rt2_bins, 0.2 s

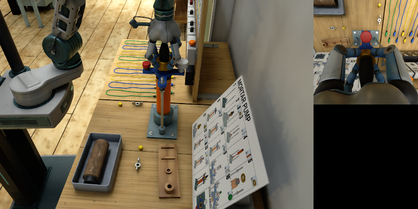R 568 -17 300, 0 0 -100, 78 63 0, 45, tips 0 -30 156, 31 0 157, 0 33 157, -32 0 157. Base. Camera 542 -793 794, 0 74 -67, 100 -1 -1

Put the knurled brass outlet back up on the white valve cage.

0 128 128 124 128 128 128 207 128 128 128 128 128 128 128 128 128 128 128 128 128 128 128
